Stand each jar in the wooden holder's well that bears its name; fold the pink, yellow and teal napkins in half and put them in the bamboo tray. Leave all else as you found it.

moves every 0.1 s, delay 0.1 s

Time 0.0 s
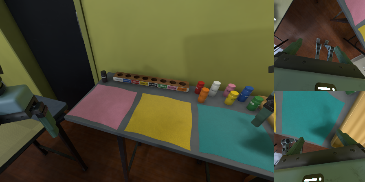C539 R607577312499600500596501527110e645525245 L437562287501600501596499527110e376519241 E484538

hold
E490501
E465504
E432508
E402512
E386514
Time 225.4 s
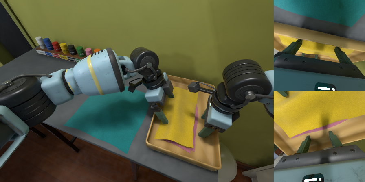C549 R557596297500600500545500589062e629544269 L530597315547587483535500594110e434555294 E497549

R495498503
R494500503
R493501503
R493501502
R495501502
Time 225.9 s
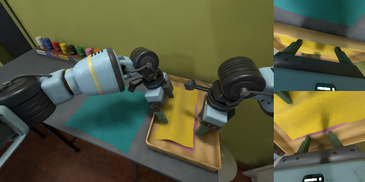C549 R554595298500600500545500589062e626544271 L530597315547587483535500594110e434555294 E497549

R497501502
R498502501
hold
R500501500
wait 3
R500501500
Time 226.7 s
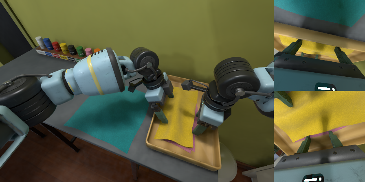C549 R552596299500600500545500589062e625545273 L530597315547587483535500594110e434555294 E497549

R500502500
hold
R501502501500500500497
hold
R500501500
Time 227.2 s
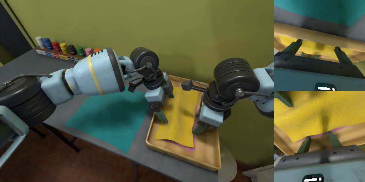C549 R553596299500600500545500589059e625545273 L530597315547587483535500594110e435555294 E497549

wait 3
R500501500500500500503
R500501500500500500503
hold
R500502500500500500497
hold
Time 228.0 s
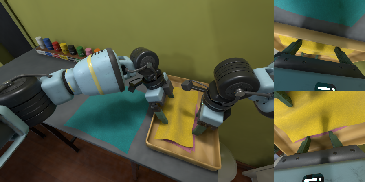C549 R552596299500600500545500589062e625545273 L530597315547587483535500594110e434555294 E497549

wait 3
R501501500
R502501500500500499503
R503501500
hold
R503501499500500500497
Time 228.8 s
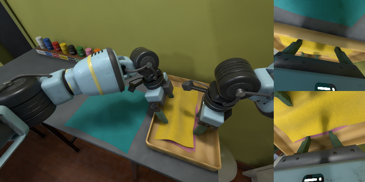C549 R553596299500600500545500589062e625545272 L530597315547587483535500594110e435555294 E497549

R503501499
R503502499500500500490
R503501499
R503501499500500500509
R503501500
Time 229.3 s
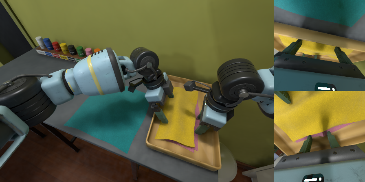C549 R554596298500600500545500589052e627545271 L530597315547587483535500594110e435555294 E497549

R502501500
R502501499
R502501499
hold
hold
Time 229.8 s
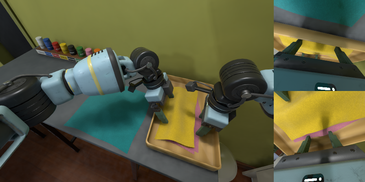C549 R555596298500600500545500589060e627545270 L530597315547587483535500594110e435555294 E497549

hold
R501501500
R502501500
R503501499
R503501499
R503501499
R503501499
R503501499
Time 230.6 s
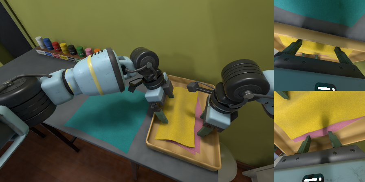C549 R556596297500600500545500589060e628545269 L530597315547587483535500594110e435555294 E497549

R503501500
R503501500
R503501499
R504501499
hold
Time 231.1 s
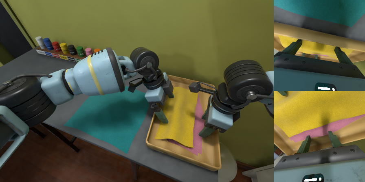C549 R557596297500600500545500589060e629545268 L530597315547587483535500594110e435555294 E497549

R503501499
R503501499
R503501499
R503501500
R503501500
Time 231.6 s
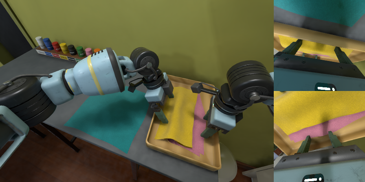C549 R559596296500600500545500589060e630545266 L530597315547587483535500594110e435555294 E497549

hold
hold
hold
L499501500
L498502500
hold
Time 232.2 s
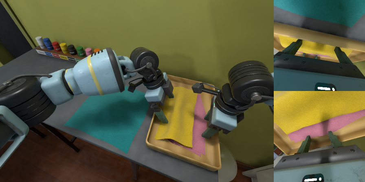C549 R559596296500600500545500589060e631545266 L530597315547587483535500593110e434555294 E497549

L498502501
L497502501
L497502501
L497503501
L497503501
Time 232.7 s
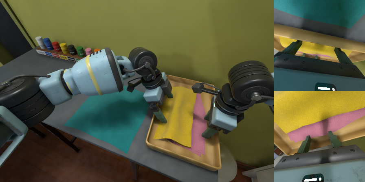C549 R559596296500600500545500589060e631545266 L529597316547586483536499593110e434555294 E497549

L497503501
L497503501
hold
hold
L499503501
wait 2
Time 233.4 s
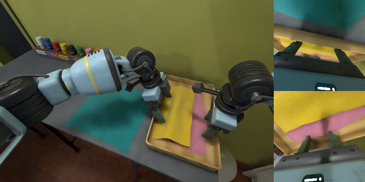C549 R559596296500600500545500589060e631545266 L528597316547586482536499593110e433555293 E497549

L499503500
hold
R500498501500501500497
R500494502500502499500
R500491505500504499490
R501491510500506500493
R502494515500508500493
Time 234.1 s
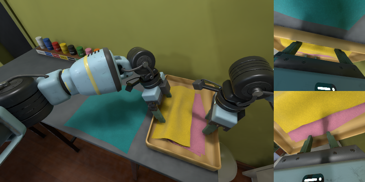C549 R559594297500600500549500587048e630544267 L528597316547586483536499593110e432555293 E497549

R504497520500508500500
R504499522500508500484
R505500522500508500500
R505500523500508500491
R504500523500508499500
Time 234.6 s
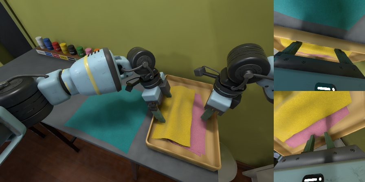C549 R562592308500600500562500579027e628544269 L528597316547586483536499593110e432555293 E497549

R504500523500509499491
R505500523500509500500
R505501522501508500494
R504502520501507500500
R503504517500506500500
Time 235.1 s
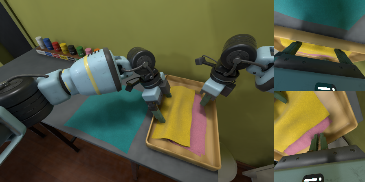C549 R564592320500600500573500568008e625544273 L527597316547586483536499593110e432555293 E497549

R502507512500504500500e496500504
R501508507e497500503
R500507504e499501501
R500506502500500500503
R500503501500500500503
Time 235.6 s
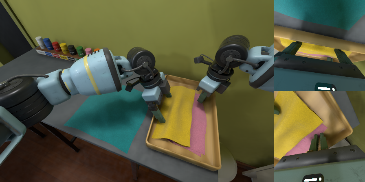C549 R565596325500600500576500565008e623545275 L528597316547586483536499593110e432555293 E497549

R500501500500500500497
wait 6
R500502500
hold
R500501500
hold
hold
hold
R500502501
hold
hold
hold
R501501500
R502501500
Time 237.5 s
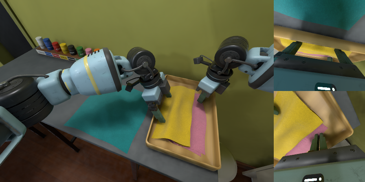C549 R564596325500600500576500565005e623545275 L528597316547586483536499593110e432555293 E497549

R502502499
R502501499
R503501499
R503502499
R503501500
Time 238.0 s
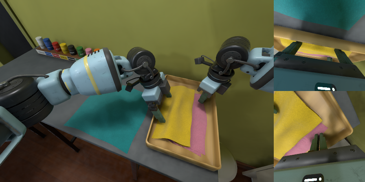C549 R565596325500600500576500565005e624545274 L528597316547586483536499593110e432555293 E497549

R503501500
R503502499
R503501499
R503501499
hold
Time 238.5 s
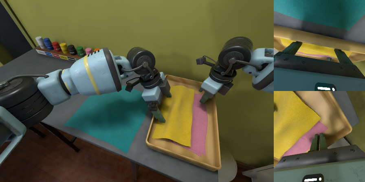C549 R567596324500600500576500565005e625545273 L528597316547586483536499593110e432555293 E497549

R502502499
R503501499
R503501499
R503502500
R503501500
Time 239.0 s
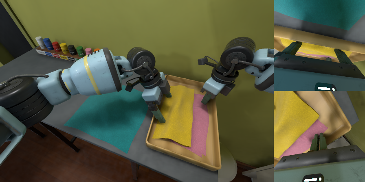C549 R568596323500600500576500565005e626545272 L528597316547586483536499593110e432555293 E497549

R503501499
R503502499
hold
R502501500
hold
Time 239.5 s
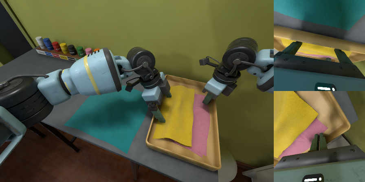C549 R569596323500600500576500565005e626545271 L528597316547586483536499593110e432555293 E497549

hold
hold
R500495500500501500503 L499498500
R500489501500501500504 L499492500500501502497
R498483501500502500500 L498485500501503502500
R497479501500503500504 L497481499502504502500
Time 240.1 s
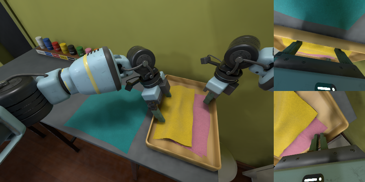C549 R569594323500600500577500564008e626544271 L527596316546587482536500593107e433554293 E497549

R495478502501504500500 L493481499502506502500
R494481502500505500503 L491483498503508502497
R492487502500506500500 L487488497504509502500
R490492503500507500503 L483492496505511502497
R489496503500507500500 L481496496506512502500
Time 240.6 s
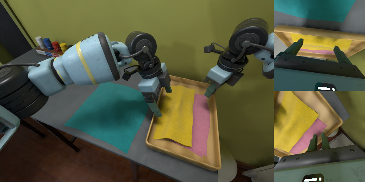C549 R567584324500600500582500558015e624541274 L523587315541589482547497588104e431548294 E497549

R489497503500508500503 L481497496506513502496
R489498502500508500500 L481499496506513502500
R489498502500508500503 L481498496506513502496
R489498502500508500500 L481498496506513502500
R489498503500508500503 L480498495506514503496
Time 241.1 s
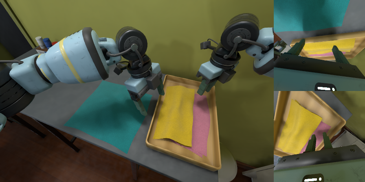C549 R561582325500600500589500545024e621540278 L513585313533593483567489574093e424546294 E497549

R489498503500508500500 L480498495506514503500
R489498503500508500503 L481498496506513502497
R489498503500508500500 L481498496506512502500
R488499503500508500503 L481498495506513502496
R487499503500508500500 L481499495505513502500
